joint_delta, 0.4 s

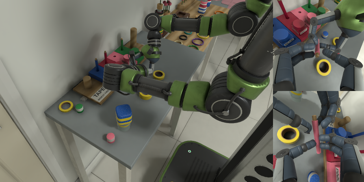R joints -16 10 74 38 -98 -16, 494 60 74, 24 75 -62, 89 8 45, 5, tips 0 -14 127, 12 9 129, -12 9 130. L joints 7 -1 85 63 -105 20, 476 73 99, 39 -66 -64, -79 -59 13, 17, tips 0 18 129, 12 -17 130, -12 -16 130. Torso joints 803. Base. Camera 135 650 689, 35 -59 -72, -84 -53 3

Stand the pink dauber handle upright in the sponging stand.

R500501499500500500495t500508496i500495497m500492495 L498502495500504499501t500500500i500500500m500499500
